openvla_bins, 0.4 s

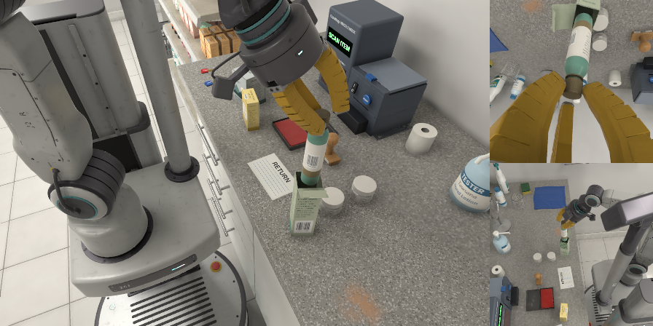R 111 -66 444, 58 58 58, -37 -45 81, 24. Camera 582, -4 -68 -73

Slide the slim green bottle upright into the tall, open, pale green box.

129 151 153 128 128 128 51
